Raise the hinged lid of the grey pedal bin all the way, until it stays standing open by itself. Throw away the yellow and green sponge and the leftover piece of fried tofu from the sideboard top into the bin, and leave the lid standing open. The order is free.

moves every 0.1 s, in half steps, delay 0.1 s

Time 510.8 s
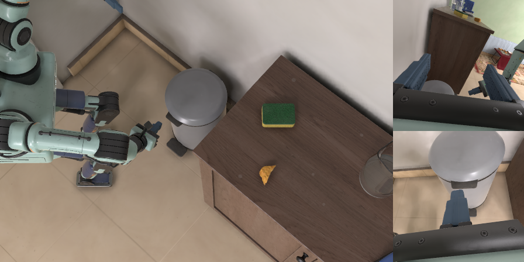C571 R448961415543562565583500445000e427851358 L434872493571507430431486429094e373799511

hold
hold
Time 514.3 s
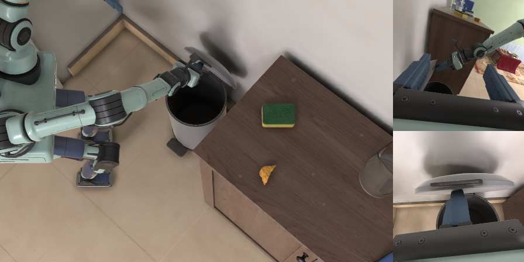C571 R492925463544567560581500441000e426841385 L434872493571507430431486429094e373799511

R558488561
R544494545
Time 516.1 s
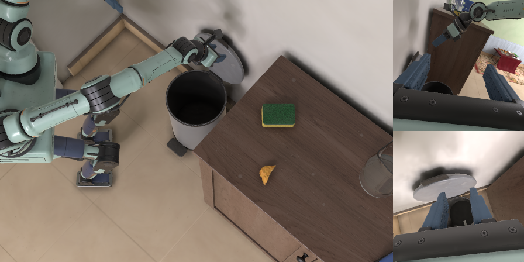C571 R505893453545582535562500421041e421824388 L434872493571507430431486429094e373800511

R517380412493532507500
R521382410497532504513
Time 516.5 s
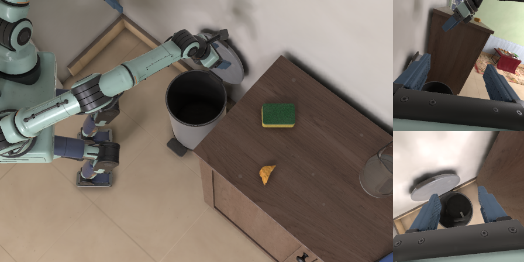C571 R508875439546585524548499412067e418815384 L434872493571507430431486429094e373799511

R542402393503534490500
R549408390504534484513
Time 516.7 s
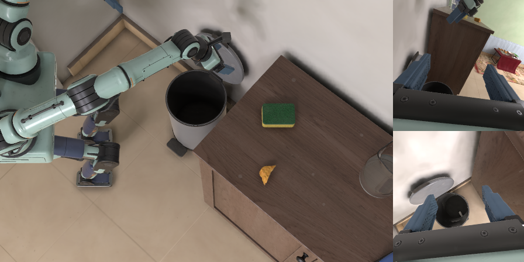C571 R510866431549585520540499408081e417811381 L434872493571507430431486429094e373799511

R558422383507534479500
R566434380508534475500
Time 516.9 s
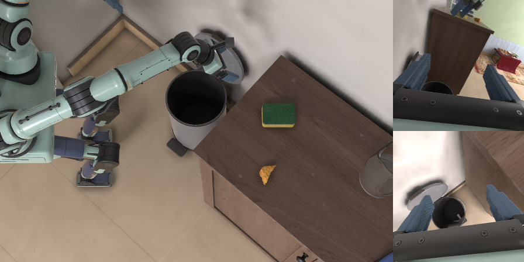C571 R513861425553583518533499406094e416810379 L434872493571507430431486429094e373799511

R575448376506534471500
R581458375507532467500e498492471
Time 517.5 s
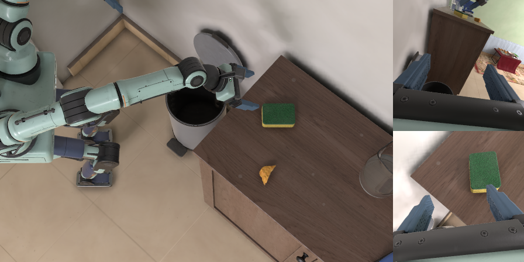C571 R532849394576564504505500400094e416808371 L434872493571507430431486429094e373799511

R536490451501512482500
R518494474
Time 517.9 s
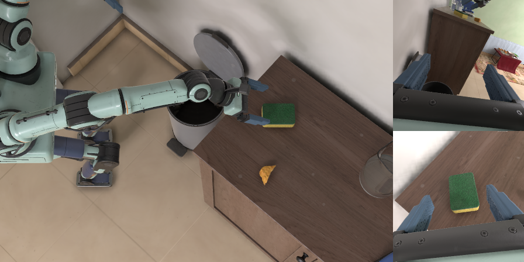C571 R538847386583556499498500400094e416810370 L434872493571507430431486429094e373799511

hold
hold
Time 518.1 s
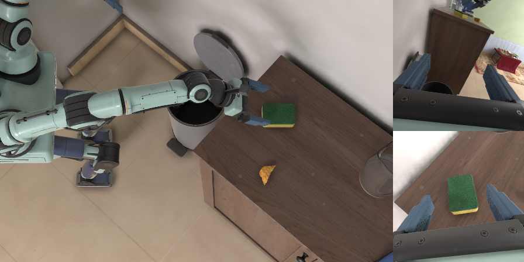C571 R538847386583556498498500400094e416810370 L434872493571507430431486429094e373799511

R512524498
R525548496500498502500
R535574493
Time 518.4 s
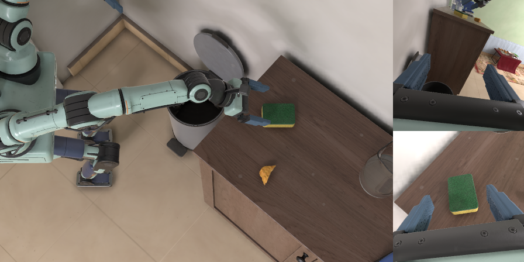C571 R538847386583556498498500400094e417810370 L434872493571507430431486429094e373799511

R535582493500496502500
R529574496
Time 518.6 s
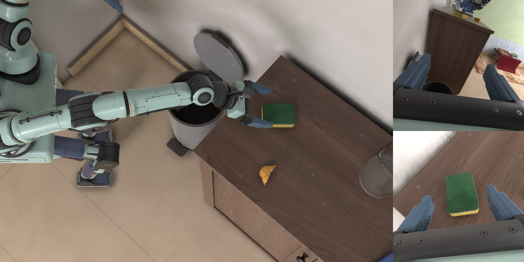C571 R542854385582557499499500400094e421818371 L434872493571507430431486429094e373799511

R521560497
R512538498
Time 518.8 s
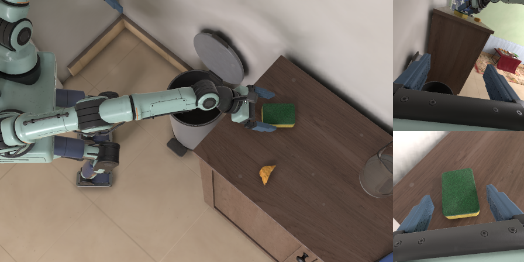C571 R544860385582557500500500400094e423822371 L434872493571507430431486429094e373799511

R506520501500500500500
hold
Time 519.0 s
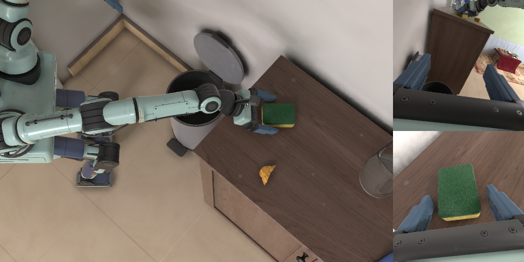C571 R545863385582557500500500400094e423823371 L434872493571507430431486429094e373799511

R500500500500500500460
hold
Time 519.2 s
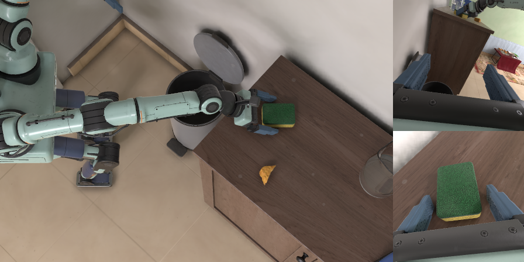C571 R545864385582557500500500400094e423824371 L434872493571507430431486429094e373799511

hold
hold
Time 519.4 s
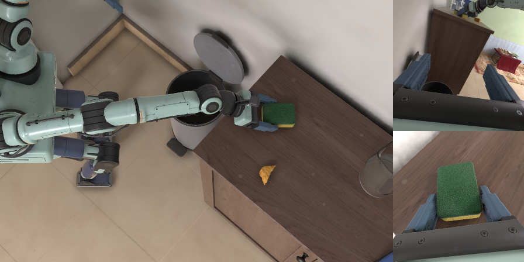C571 R545864385582557500500500400059e423824371 L434872493571507430431486429094e373799511

hold
hold
R496480501
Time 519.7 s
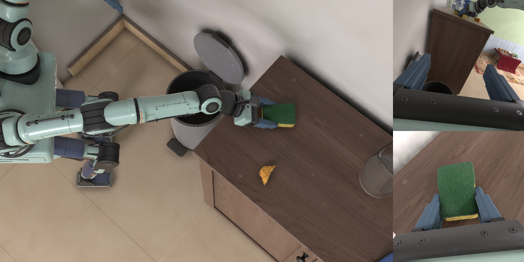C571 R545864385582557500500500400055e423824371 L434872493571507430431486429094e373799511

R491460505500500502500
R479434517499496504500
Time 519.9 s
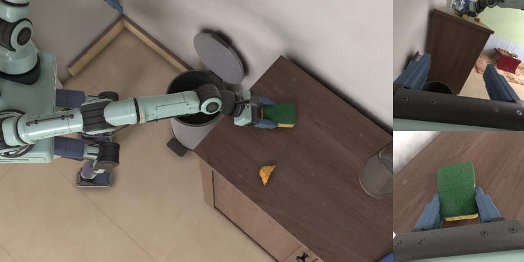C571 R545863385582557500500500400055e423824371 L434872493571507430431486429094e373799511

R469424532499492506500
R460430549501486508500
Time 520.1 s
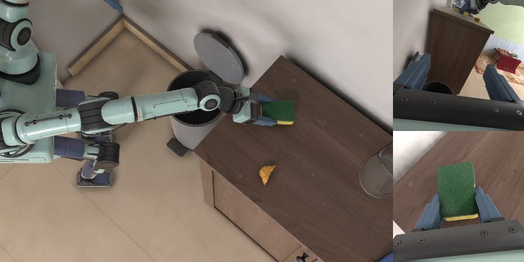C571 R543856386581558501501500400055e421820371 L434872493571507430431486429094e373799511

R459448557501484510500
R469470544
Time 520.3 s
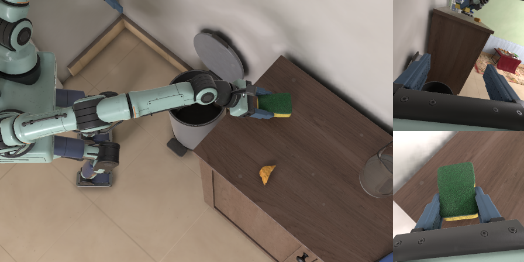C571 R539851391580560504505500400055e420815371 L434872493571507430431486429094e373799511

R482486528
hold
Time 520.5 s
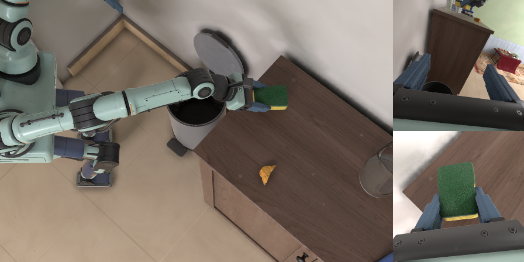C571 R537849394578562506508500400055e419814371 L434872493571507430431486429094e373799511

hold
hold
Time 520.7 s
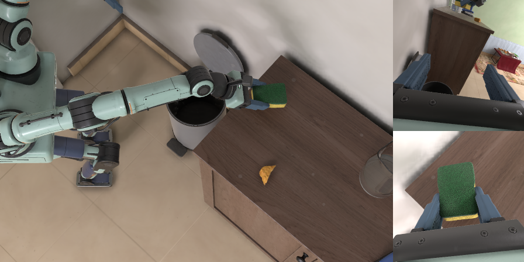C571 R537849394578562507508500400055e419814371 L434872493571507430431486429094e373799511

hold
R479498519499496506500
R456498540498490512500
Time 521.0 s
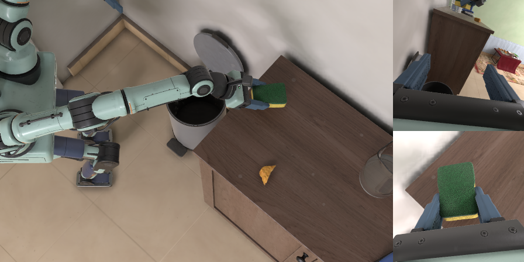C571 R537849394578562507508500400055e419813371 L434872493571507430431486429094e373799511

R425500570495484519500e469448507
R404506589494480525500e464442511
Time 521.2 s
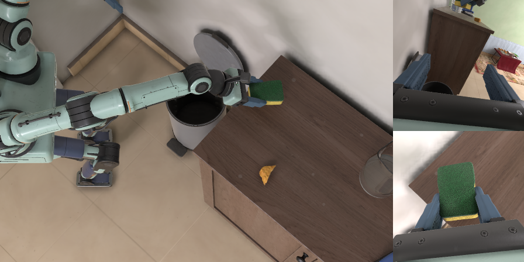C571 R533849397576564508511500401055e418812371 L434872493571507430431486429094e373799511

R392520601492476529500
R388534603491476531500
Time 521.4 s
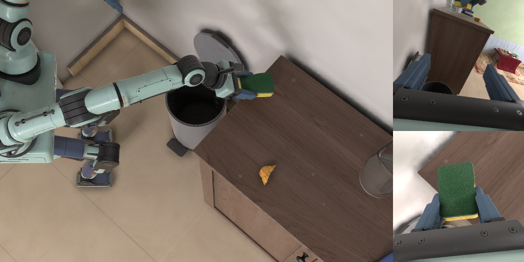C571 R526849405571569511516499401055e415807371 L434872493571507430431486429094e373800511

R391556597492474529500
R397576592492476527500
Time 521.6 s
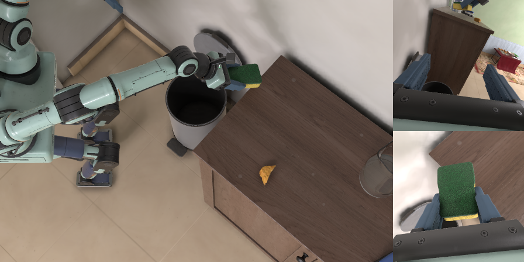C571 R515853414563576515525498403055e411802373 L434872493571507430431486429094e373799511

R409596583492476525500
R420612573493478523500
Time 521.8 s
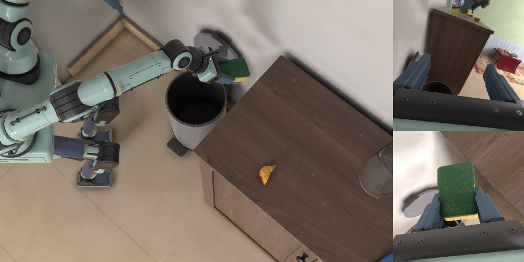C571 R509858420558580516530498405055e411801373 L434872493571507430431486429094e373799511

R432626563493480519500
R441636554493482517500
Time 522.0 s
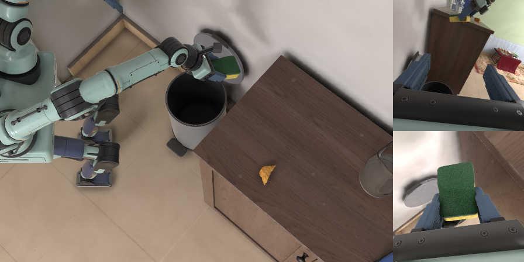C571 R503867425552584518535498406055e411802375 L434872493571507430431486429094e373799511

R451640545496486514500
R458644540496486512500e526544532
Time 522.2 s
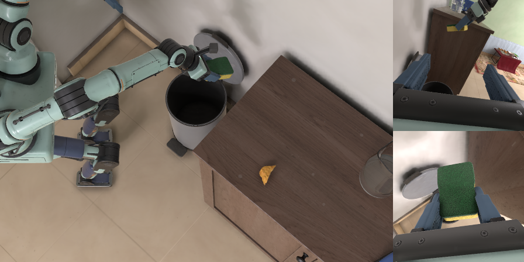C571 R498880431546587519541498409055e413805377 L434872493571507430431486429094e373799511

R465646533497488510500e525550534
R467648531497488508500e525556536
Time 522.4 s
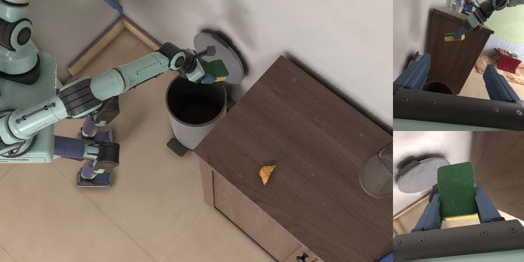C571 R495891433543588520544498410055e415809380 L434872493571507430431486429094e373799511

R470648528499488506500e528564541
R472650528499488504500e527570538
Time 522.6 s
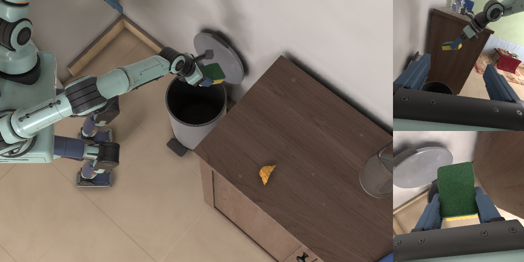C571 R492903436541589520547499412055e418814383 L434872493571507430431486429094e373799511

R474648526499488504500
R474648526500490502500
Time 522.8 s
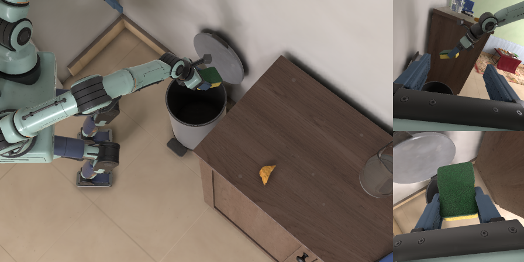C571 R491912437540589521549499413055e419816384 L434872493571507430431486429094e373799511

R476648525500490502500
R476650525500490500500
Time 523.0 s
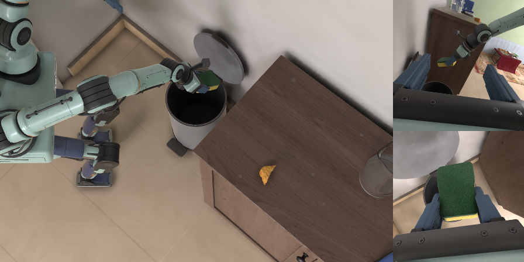C571 R489923439538590522551499414055e421823387 L434872493571507430431486429094e373799511

R476648527500490498500
R474648526502490498500
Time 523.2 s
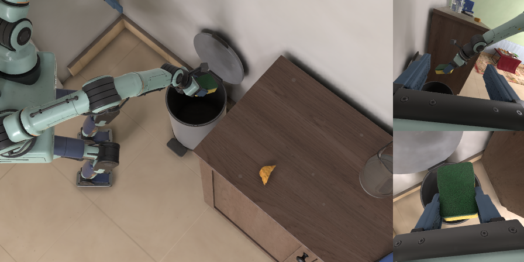C571 R487935441537590523554499416055e422830391 L434872493571507430431486429094e373799511

R474648528502490498500
R474648528503490496500
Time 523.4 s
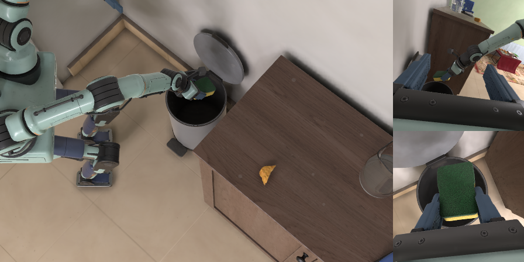C571 R485949444537589525557499418055e423843396 L434872493571507430431486429094e373799511

R474648528503488496500
R474644528505488497500
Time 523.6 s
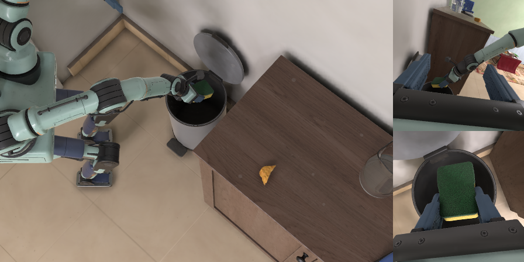C571 R483961446537589526559499419055e423853399 L434872493571507430431486429094e373799511

R476634525505490497500
R480618523505492497500
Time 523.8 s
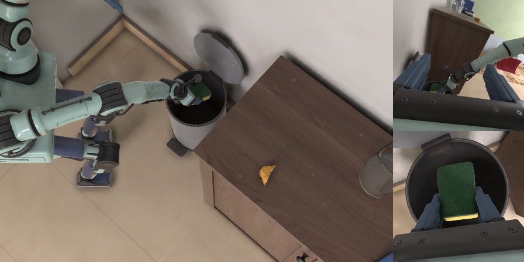C571 R481972448537589529561500421055e421864399 L434872493571507430431486429094e373799511

R485590518503494496500
R490562513503496496539
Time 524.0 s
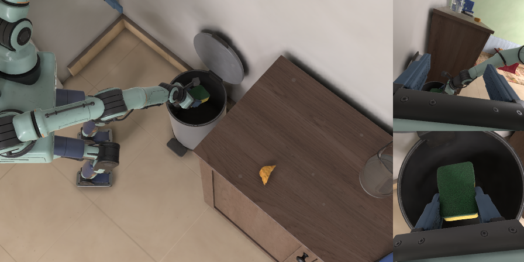C571 R479981450537588530563500422055e419874399 L434872493571507430431486429094e373799511

R495534505
hold
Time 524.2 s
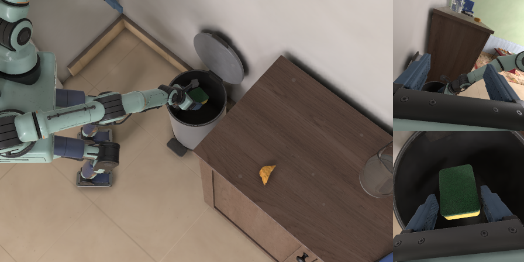C571 R479984451537588531564500423091e418877399 L434872493571507430431486429094e373799511

R500506500500500500500
hold
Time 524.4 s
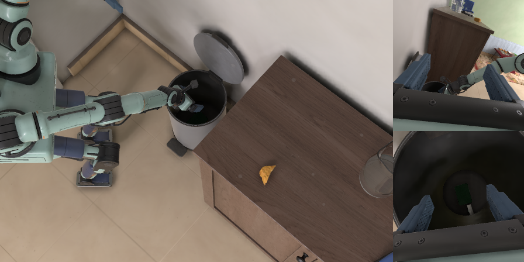C571 R478985451538587531564500423094e417879399 L434872493571507430431486429094e373799511

hold
hold
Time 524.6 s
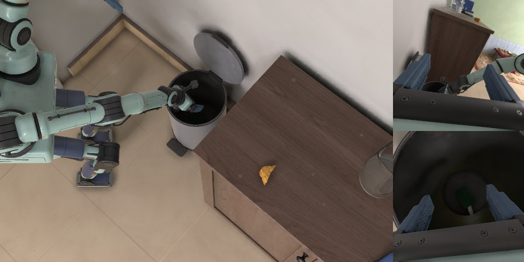C571 R479985451537587531564500423094e417880399 L434872493571507430431486429094e373799511

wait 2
R501474494500502500500
R502444484498504502500
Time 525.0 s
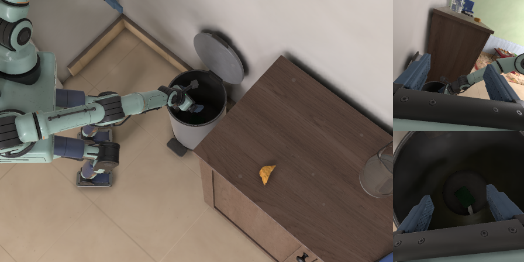C571 R478985451537587531564500423094e417880399 L434872493571507430431486429094e373799511

R504402470498508502500
R504378458495512503500
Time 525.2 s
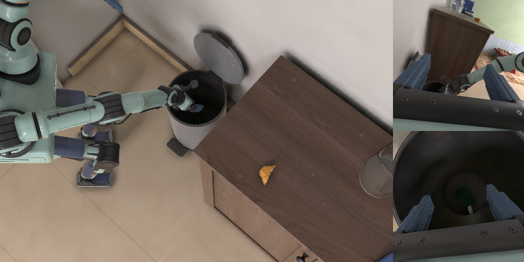C571 R479980450538588530563500422094e419870401 L434872493571507430431486429094e373799511

R505360452495516505500
R504354448495516505500
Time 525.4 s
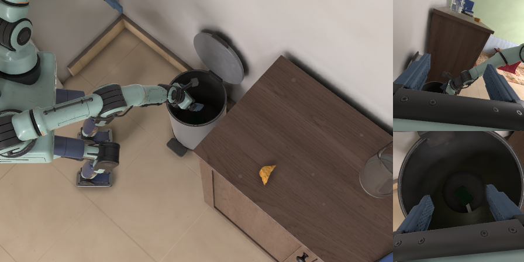C571 R479974448538588529561500421094e420863402 L434872493571507430431486429094e373799511

R503352450497516506500e499344482
R501352450497514504500e493352469
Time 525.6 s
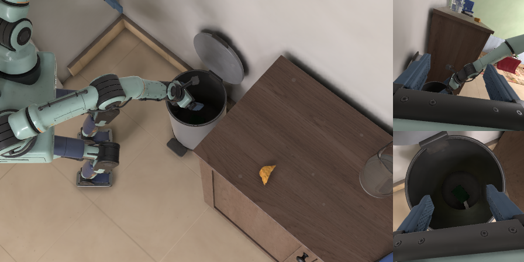C571 R480962444538589526558499418094e421850402 L434872493571507430431486429094e373799511

R503350452497514504500e488362456
R503350452497514504500
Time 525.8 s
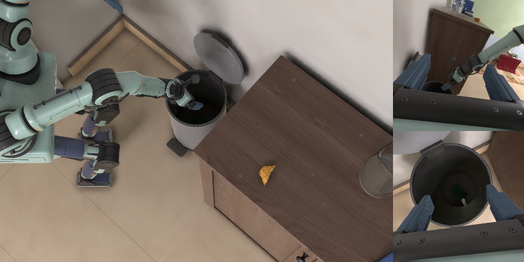C571 R480951440538589524554500416094e421838401 L434872493571507430431486429094e373800511

R505350452497514504500
R505352452497514504500
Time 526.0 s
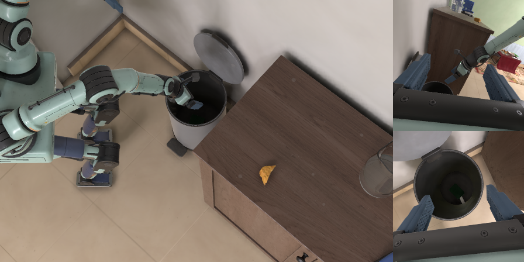C571 R480936435539590522550499414094e419823394 L434872493571507430431486429094e373799511

R505352450498514502500
R507352451500514502500
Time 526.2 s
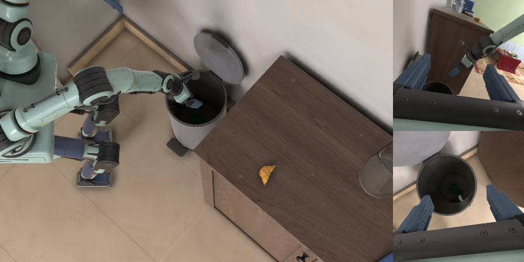C571 R481928432539590520548499412094e418819391 L434872493571507430431486429094e373799511

R510352449500516500500
R512354445500516500500e455418433
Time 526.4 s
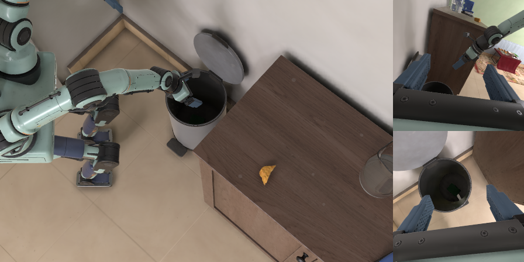C571 R481916429539590518544499410094e415811385 L434872493571507430431486429094e373799511

R515356442500516498500
R517358438500516498500
